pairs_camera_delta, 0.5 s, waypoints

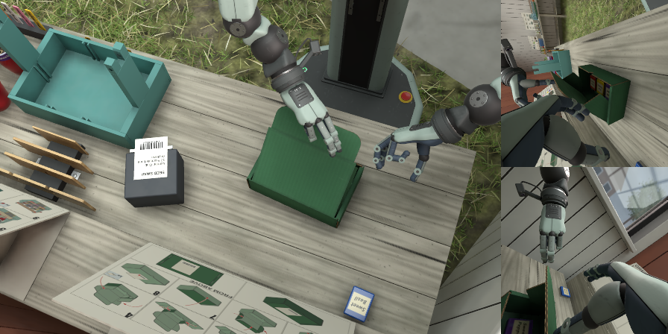R 138 -60 983, 31 67 67, 39 56 -73, 81, tips 12 -10 103, 20 89 104, 5 90 106, -8 34 55. L 286 4 988, -21 86 46, 86 39 -33, 55, tips 13 -6 105, 20 -72 106, 6 -73 105, -8 -34 55. Base. Camera 1111, -10 -36 -93

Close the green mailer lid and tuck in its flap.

R: position x=+6 y=-11 z=+25 rotation rx=-2.7 ry=+1.8 rz=+0.5 thumb thumb_x=+1 thumb_y=-1 thumb_z=+0 index index_x=+0 index_y=+0 index_z=+0 middle middle_x=+0 middle_y=+0 middle_z=+0 ring ring_x=+0 ring_y=+0 ring_z=+0 | L: position x=-81 y=+64 z=-22 rotation rx=+15.8 ry=+5.6 rz=-14.4 grip=+16 thumb thumb_x=+0 thumb_y=+9 thumb_z=+0 index index_x=+0 index_y=-8 index_z=+0 middle middle_x=+0 middle_y=-8 middle_z=+0 ring ring_x=+0 ring_y=+0 ring_z=+1 | base forward=+0 left=+0 turn_left=+0.0
